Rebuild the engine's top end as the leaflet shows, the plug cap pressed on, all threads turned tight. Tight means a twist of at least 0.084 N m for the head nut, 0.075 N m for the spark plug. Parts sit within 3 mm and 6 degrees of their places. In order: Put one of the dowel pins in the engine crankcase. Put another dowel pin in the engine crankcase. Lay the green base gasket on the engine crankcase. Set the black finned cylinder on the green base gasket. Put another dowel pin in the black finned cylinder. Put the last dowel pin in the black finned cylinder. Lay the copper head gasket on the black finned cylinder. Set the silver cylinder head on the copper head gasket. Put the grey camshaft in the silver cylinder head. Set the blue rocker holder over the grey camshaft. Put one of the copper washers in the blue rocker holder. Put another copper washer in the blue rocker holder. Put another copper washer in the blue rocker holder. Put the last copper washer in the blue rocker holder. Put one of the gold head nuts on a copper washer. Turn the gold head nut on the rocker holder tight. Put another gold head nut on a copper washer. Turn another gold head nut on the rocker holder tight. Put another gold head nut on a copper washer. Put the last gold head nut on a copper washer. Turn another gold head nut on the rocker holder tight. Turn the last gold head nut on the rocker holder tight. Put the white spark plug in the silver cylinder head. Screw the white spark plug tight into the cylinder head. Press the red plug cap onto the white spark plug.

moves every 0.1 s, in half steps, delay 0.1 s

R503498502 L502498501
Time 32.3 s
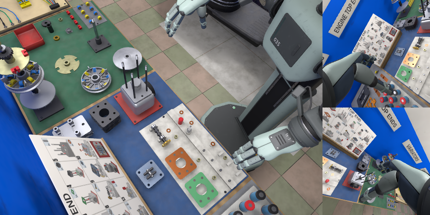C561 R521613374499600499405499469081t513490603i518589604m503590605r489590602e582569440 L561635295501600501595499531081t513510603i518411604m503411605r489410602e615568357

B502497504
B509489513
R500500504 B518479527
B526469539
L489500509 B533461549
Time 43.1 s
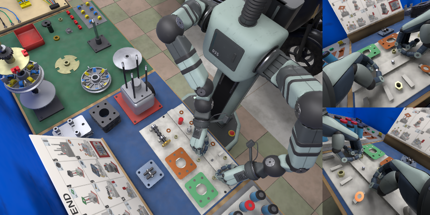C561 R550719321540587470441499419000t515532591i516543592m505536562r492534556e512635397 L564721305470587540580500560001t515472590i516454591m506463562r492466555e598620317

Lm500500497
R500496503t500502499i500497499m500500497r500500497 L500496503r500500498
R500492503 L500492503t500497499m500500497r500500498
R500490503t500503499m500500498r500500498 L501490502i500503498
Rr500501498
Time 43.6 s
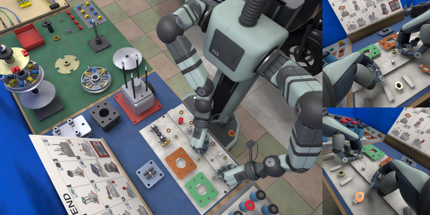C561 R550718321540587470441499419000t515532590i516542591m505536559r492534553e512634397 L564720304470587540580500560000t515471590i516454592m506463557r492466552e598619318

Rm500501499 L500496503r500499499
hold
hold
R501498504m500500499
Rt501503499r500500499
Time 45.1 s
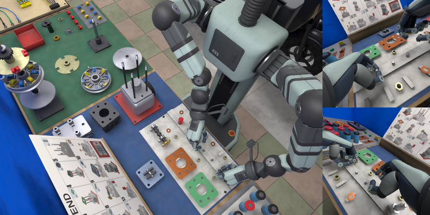C561 R546709324540587470441499419009t514525591i515555592m505537562r492534556e508627403 L564720304470586540580500560000t515471590i516454592m506463556r492465550e598619318

hold
R500500503
hold
hold
hold
R510516500
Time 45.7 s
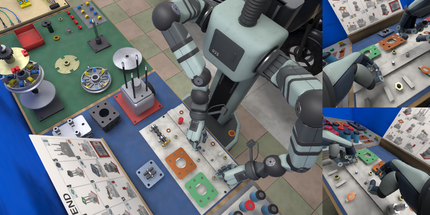C561 R546709324540587470441499419009t514525591i515555592m505537562r492534556e508627403 L564720304470587540580500560000t515471590i516454592m506463556r492465550e598619318

R518532497
R520534493
R517528493
R511524495e504528485
R509520496
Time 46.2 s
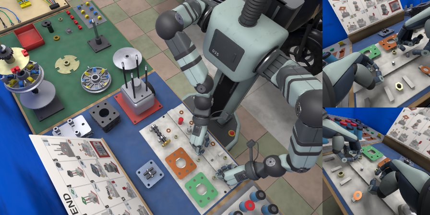C561 R550717322540587470441499419009t514525591i515555592m505537562r492534556e511632398 L564720304470586540580500560000t515471590i516454592m506463556r492465550e598619318

hold
hold
R502498503
hold
hold
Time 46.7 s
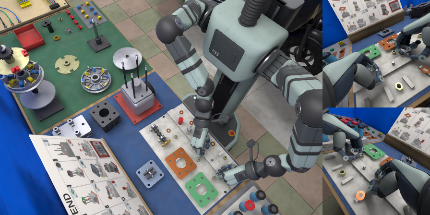C561 R551719321540587470441499419009t514525591i515555592m505537562r492534556e511635397 L564719304470587540580500560000t515471590i516454592m506463556r492465550e598619318

hold
Rt500504500i500496500
Rt500505500i500495500
Ri501495500
Ri501495500
Ri501495500
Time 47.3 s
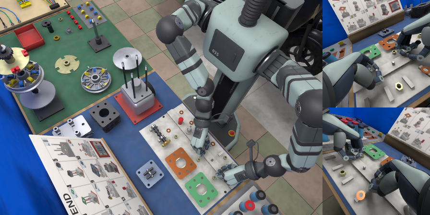C561 R551719321540587470441499419002t514529591i515550592m505537562r492534556e511635397 L564720304470587540580500560000t515471590i516454592m506463556r492465550e598619318

Rt500502500i500495500
Rt500503500i500495500
Rt500504499i500496499
R500496503t500504500
R500492503t500504500i500500499
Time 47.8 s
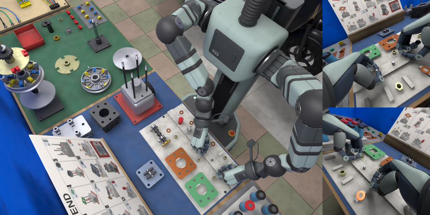C561 R551719321540587470441499419000t515532591i516544592m505537562r492534556e511635397 L564720304470586540580500560000t515471590i516454592m506463556r492465550e598619318

R500490503t500504500
Rt501501498i501497498m500500499r500500499
Rt501502498i501495498m500500497r500500497
hold
Rm500500497r500500497
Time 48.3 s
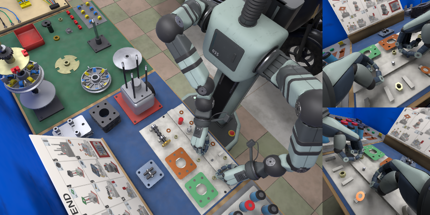C561 R551718321540587470441499419000t515534590i516543591m505537560r492534554e511634397 L564720304470587540580500560000t515471590i516454592m506463556r492465550e598619318

R496488505t500501499i500498499m500500499r500500499
R493470510t500497500i500504500m500500501r500500501
R483460515t500492500i499510500m500499503r500500503
R475462521t500491501i499511500
R477474519t500493500m500500502
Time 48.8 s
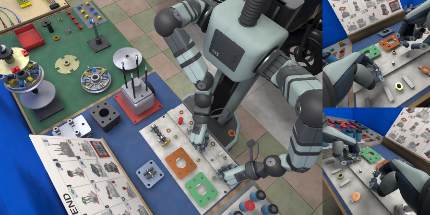C561 R548712323540587470441499419001t515529590i516549591m505536561r492534554e510630400 L564720304470586540580500560000t515471590i516454592m506463556r492465550e598619318

R489488513i499504500
R498496504
R501498502
hold
hold
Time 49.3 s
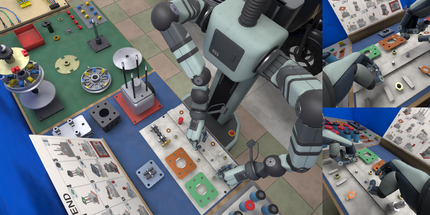C561 R546709325540587470441499419009t515524590i515555591m505537562r492534555e507628403 L564720304470586540580500560000t515471590i516454592m506463556r492465550e598619318

R506516498
R514532492
R518534491
R517528493
R512524493
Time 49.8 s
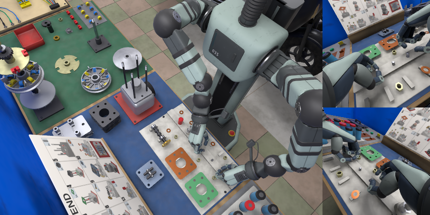C561 R549716323540587470441499419009t515524590i515555591m505537562r492534555e509631400 L564720304470586540580500560000t515471590i516454592m506463556r492465550e598619318

R509520496
R506510498
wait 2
R501498504
Rt500501500i500498500
Rt500505500i501495500
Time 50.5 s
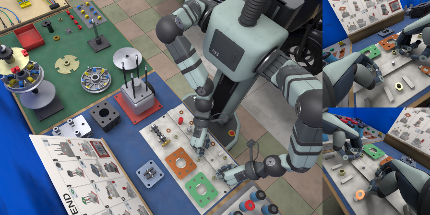C561 R551719322540587470441499419009t515524590i515555591m505537562r492534555e511635397 L564720304470587540580500560000t515471590i516454592m506463556r492465550e598619318

hold
Ri501495500
Ri500495500
Ri500495500
Rt500502500i501495500
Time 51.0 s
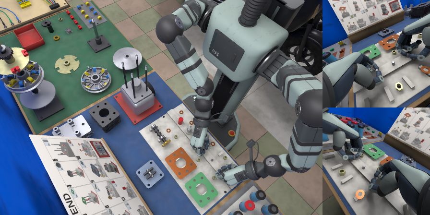C561 R551719322540587470441499419001t515529590i516548592m505537562r492534555e511635397 L564720304470587540580500560000t515471590i516454592m506463556r492465550e598619318

Rt500503500i501495499
Rt500499500i500499500
Rt500501499i500498499m500500499r500500499
Rm500500498r500500498
R500494503t500503499i500497499m500500497
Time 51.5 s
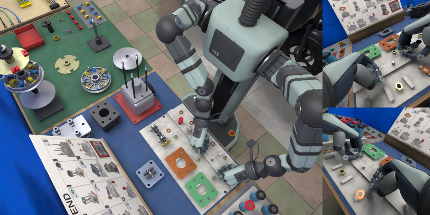C561 R551719322540587470441499419000t515529590i516545592m505537562r492534555e511635397 L564720304470586540580500560000t515471590i516454592m506463556r492465550e598619318

R500490503r500500498
Rt500503499m500500498
Ri500498499m500500498r500501498
Rt500502500
hold
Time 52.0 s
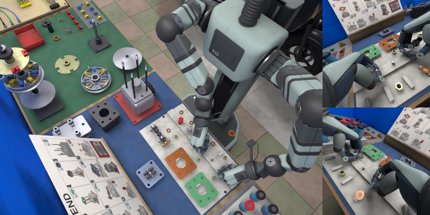C561 R551718322540587470441499419000t515532590i516542591m506537558r492534552e511634397 L564719304470587540580500560000t515471590i516454592m506463556r492465550e598619318

R500496503
R496478505t500499500i500502500m500500501r500500501
R490460510t500495500i499508500m500500502r500499503
R482456516t500492501i499512500m500501503r500499504
R478464521
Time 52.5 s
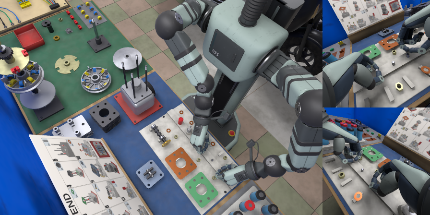C561 R550714322540587470441499420000t515531590i516545591m506537559r492534552e510631399 L564720304470586540580500560000t515471590i516454592m506463556r492465550e598619318

R483480515m500500502
R495492506m500499502
hold
hold
hold
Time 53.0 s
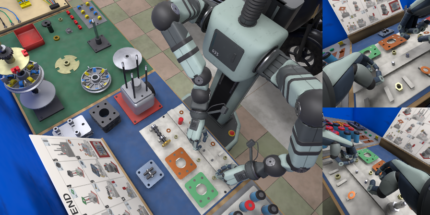C561 R546709325540587470441499419009t515524591i515555591m506536562r492534555e508627403 L563720304470586540580500560000t515471590i516454592m506463556r492465550e598619318

R506516495
R512530486
R514534485
R515530489
R512524493
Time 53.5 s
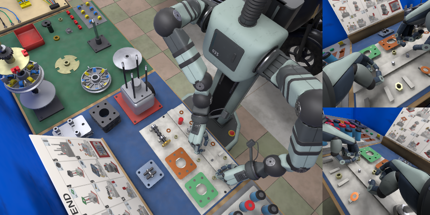C561 R548714322540587470441499419009t515524591i515555591m506536562r492534555e510631399 L564720304470587540580500560000t515471590i516454592m506463556r492465550e598619318

R512520496
R506510498
hold
R500498503
hold
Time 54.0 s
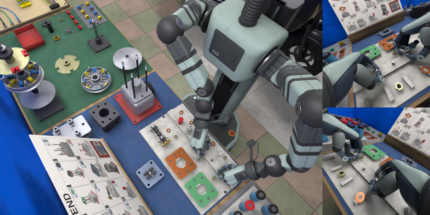C561 R551719321540587470441499419009t515524591i515555591m506536562r492534555e512635397 L564720304470587540580500560000t515471590i516454592m506463556r492465550e598619318

Rt500502499i500499500
Rt500506499i500495500
Rt500505500
Ri500495500
Ri501495500
Ri501495500
Rt500502500i501495500
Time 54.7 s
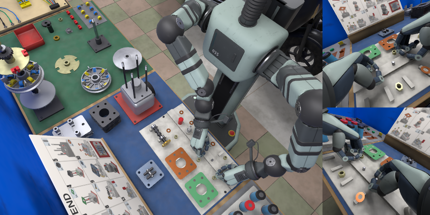C561 R551719321540587470441499419000t515529591i515548592m506536562r492534555e512635397 L564720304470587540580500560000t515471590i516454592m506463556r492465550e598619318

Rt499504500i500495500
Rt500504500
Rt500504500
Rt500501499i500499499
Rt500502498i500498498m500500498r500500499
